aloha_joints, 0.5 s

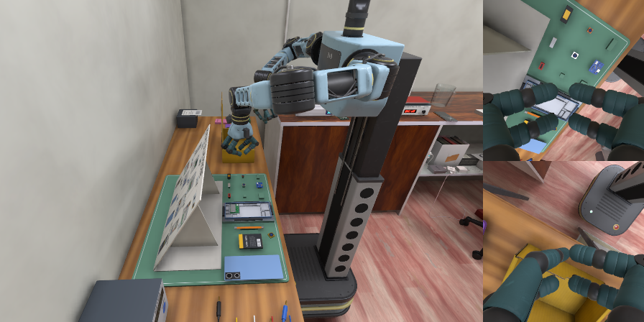R joints 30 82 -60 137 -114 83 116, 271 -292 141, -12 -7 -99, -51 86 0, 0, tips 1 0 133, 19 13 106, -19 13 105, -19 -12 105. L joints 93 33 -111 108 -93 71 -76, 417 91 175, 0 1 -100, -88 -48 0, 9, tips 19 12 107, 19 -13 107, -19 -13 107, -19 13 107. Torso joints 852. Base. Camera 458 913 676, -5 -84 -54, -100 5 2
[1.628, 0.567, -1.942, 1.884, -1.631, 1.236, -1.320, 0.08, 0.019, 0.012, 0.107, 0.019, -0.013, 0.107, -0.019, -0.013, 0.107, -0.019, 0.013, 0.107, 0.519, 1.428, -1.046, 2.393, -1.990, 1.452, 2.019, 0.00, 0.001, 0.000, 0.133, 0.019, 0.013, 0.106, -0.019, 0.013, 0.105, -0.019, -0.012, 0.105, 0.852, 0.000, 0.000, 0.000]

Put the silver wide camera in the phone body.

[1.442, 0.467, -2.059, 1.754, -1.817, 1.060, -1.646, 0.12, 0.019, 0.014, 0.109, 0.019, -0.014, 0.109, -0.019, -0.014, 0.109, -0.019, 0.014, 0.109, 0.519, 1.427, -1.047, 2.393, -1.991, 1.451, 2.018, 0.00, 0.001, 0.000, 0.133, 0.019, 0.013, 0.106, -0.019, 0.013, 0.105, -0.019, -0.012, 0.106, 0.852, 0.000, 0.000, 0.000]
